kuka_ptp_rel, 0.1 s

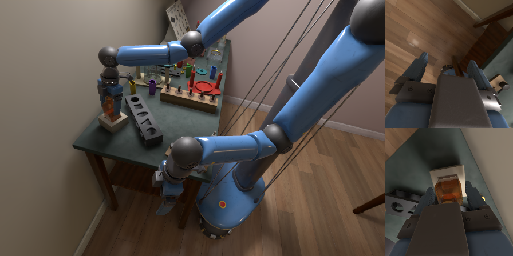R joints -4 40 47 6 -79 -39, 684 -145 863, 13 12 -98, 68 -73 0, 72. L joints 10 4 101 2 -91 -10, 511 281 865, 26 0 -97, 0 -100 0, 94. Torso joints 728. Base. Camera 552 532 1439, -26 -65 -71, -97 21 15

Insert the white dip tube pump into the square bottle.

R: PTP_REL {A1 -0.02, A2 -0.43, A3 3.82, A4 -0.04, A5 -3.37, A6 0.39}
